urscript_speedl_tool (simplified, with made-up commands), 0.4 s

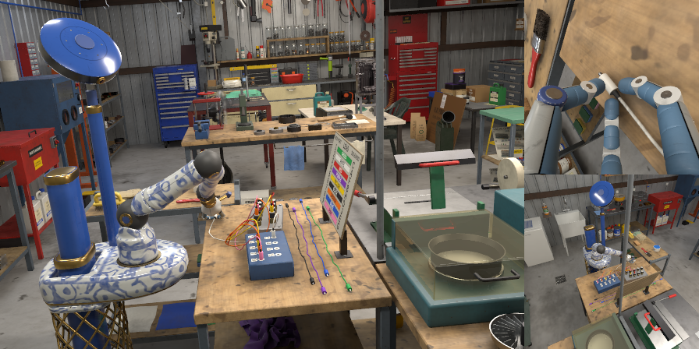R -264 761 2061, 3 67 74, -1 74 -67, 19, tips 0 -17 146, 15 9 147, -15 9 147. Base. Camera 1685, -2 27 96, 100 7 0

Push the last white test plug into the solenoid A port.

speedl(in_tool([0.000, 0.008, 0.007, 0.00, 0.00, 0.00]), a=5)
rq_move(222)
set_thumb([0.000, 0.000, 0.000])
set_index([0.000, 0.000, 0.000])
set_middle([0.000, 0.000, 0.000])
set_base([0.000, 0.000, 0.000])
